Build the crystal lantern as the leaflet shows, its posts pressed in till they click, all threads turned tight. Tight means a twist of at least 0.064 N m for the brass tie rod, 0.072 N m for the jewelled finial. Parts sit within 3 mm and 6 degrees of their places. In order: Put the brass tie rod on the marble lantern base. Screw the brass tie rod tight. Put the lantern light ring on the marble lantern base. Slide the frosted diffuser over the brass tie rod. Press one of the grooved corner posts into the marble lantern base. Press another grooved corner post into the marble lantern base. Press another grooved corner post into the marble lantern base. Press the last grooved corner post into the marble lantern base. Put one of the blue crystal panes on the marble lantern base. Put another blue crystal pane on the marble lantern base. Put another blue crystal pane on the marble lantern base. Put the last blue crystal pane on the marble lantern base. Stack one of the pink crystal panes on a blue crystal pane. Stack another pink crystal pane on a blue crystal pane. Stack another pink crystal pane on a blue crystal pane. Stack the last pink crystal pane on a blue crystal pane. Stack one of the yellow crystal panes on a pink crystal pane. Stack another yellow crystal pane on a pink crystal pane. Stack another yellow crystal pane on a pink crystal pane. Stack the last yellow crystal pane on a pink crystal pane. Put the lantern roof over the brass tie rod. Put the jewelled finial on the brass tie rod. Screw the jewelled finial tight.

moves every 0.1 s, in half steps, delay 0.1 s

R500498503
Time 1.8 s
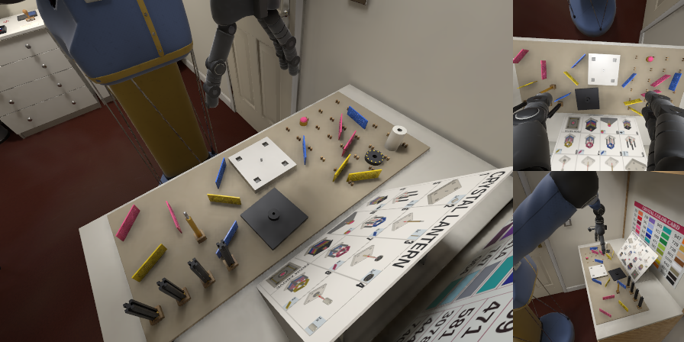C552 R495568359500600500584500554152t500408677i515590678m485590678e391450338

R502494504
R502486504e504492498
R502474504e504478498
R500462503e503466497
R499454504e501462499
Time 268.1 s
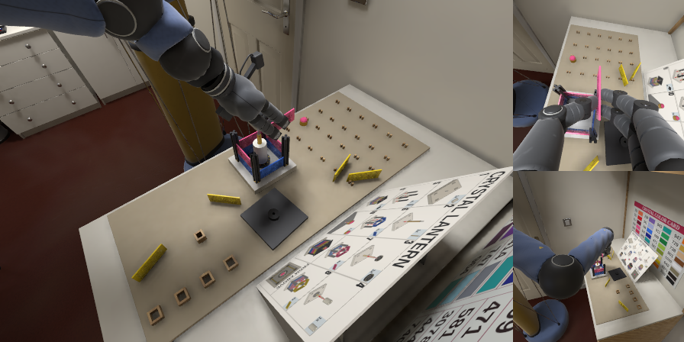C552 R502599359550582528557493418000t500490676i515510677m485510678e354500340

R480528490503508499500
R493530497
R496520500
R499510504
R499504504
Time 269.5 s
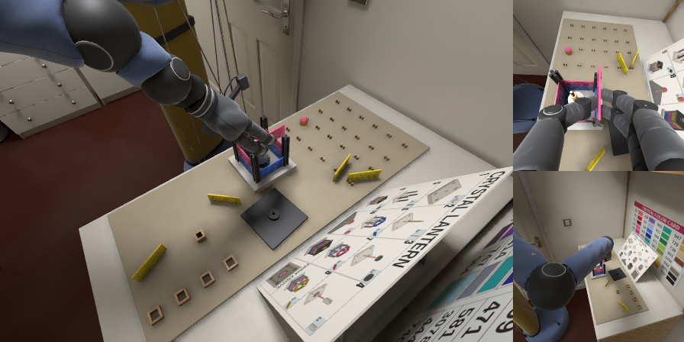C552 R497606355553581526551494414000t500490676i515510677m485510678e348502342

R499502502
R499502502
R499504504
R499504504
R497502501
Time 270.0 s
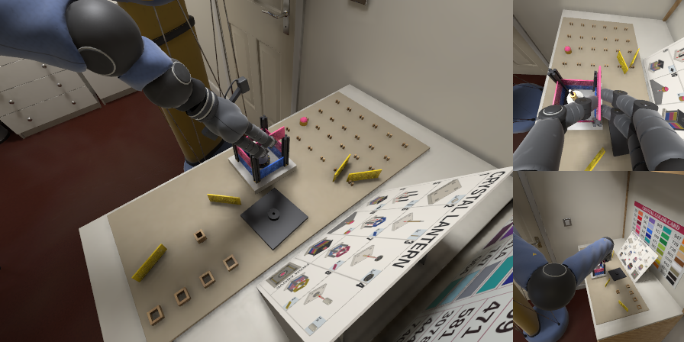C552 R497608355553581526551494414000t500490676i515510677m485510678e348502342

R496498500
R497498501499500504500
R500500504495500507500t500517491m500487494
R502502505494500509500t500519490i500486493m500485493
R502502505495500507500t500515492i500489495m500488494
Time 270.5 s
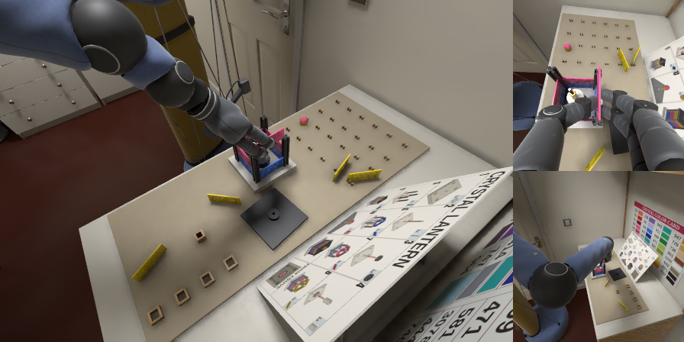C552 R496609355550583524551494414000t500490676i515510677m485510678e350502341

R501500503496500505500m500488495
R499500504
R499498504
hold
hold
R499506502
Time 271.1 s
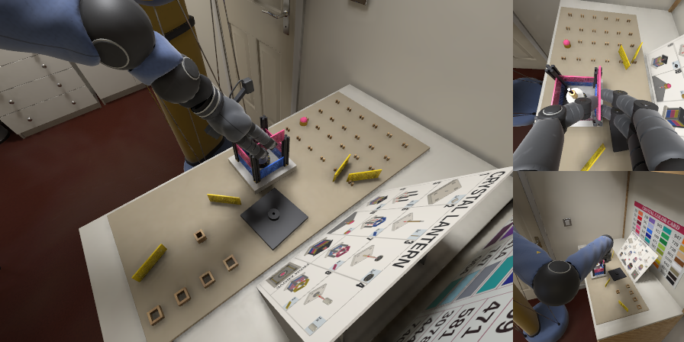C552 R497609355548585523551494414000t500490676i515510677m485510678e352502341

R499518502
R499536504t500517492i500488495m500487494e512510498
R500548504t500519491i500486494m500485494e514510497
R501550503t500521489i500484493m500483492e513518499
R499546504t500522489e511520500
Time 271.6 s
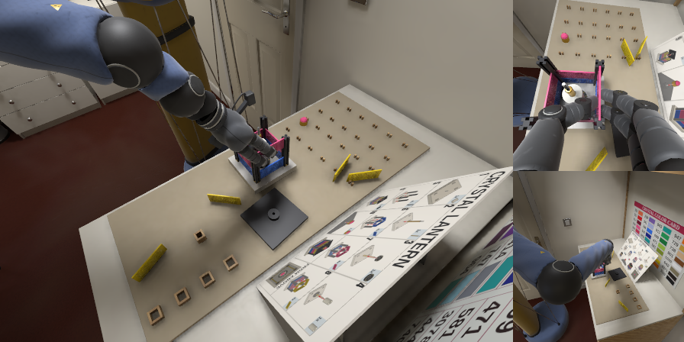C552 R497618355548585523551494414000t500490676i515510677m485510678e354504340

R499534504t500520490i500485493m500484493
R499524504t500515493i500488495m500488495
R499514504
R500510504
hold
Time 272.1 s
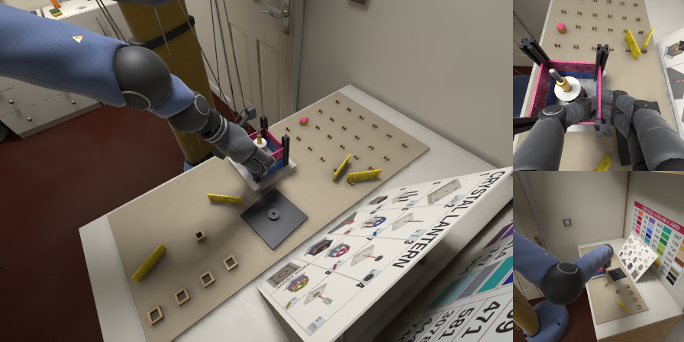C552 R497626355548585523551494414000t500490676i515510677m485510678e356508340

R501500503
Rt500517491i500487494m500486493
Rt500516492i500488495m500487494
Rt500520490i500485493m500484493
R499498502t500522488i500483492m500482492
R499496502t500517492i500487495m500487495
Rt500506497i500496498m500495498
R501496503t500499500i500501500m500501500
Rt500498500i500502500m500502500
Rt500497500i500503500m500503500
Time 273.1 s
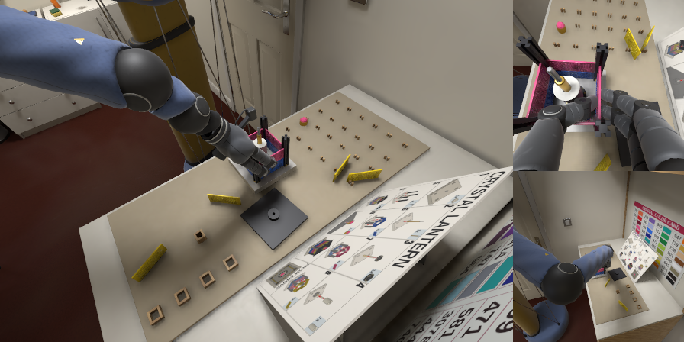C552 R497627355548585523551494414000t500489676i515511677m485511678e356508340

hold
hold
Rt500499500i500500501
Rt500498500
Ri500500501
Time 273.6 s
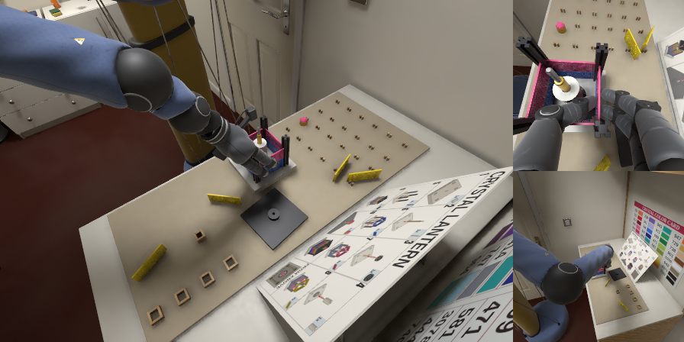C552 R497627355548585523551494414006t500486676i515514678m485514678e356508340

Rm500501500
hold
Ri500501499
hold
R499494502
R499484502
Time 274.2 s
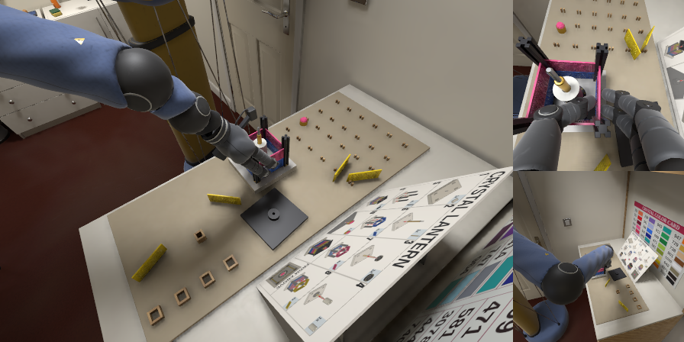C552 R497627355548585523551494414008t500484676i515514678m485515678e356508340

R501470503
R501452503
R499438502
R499430502
R499432504
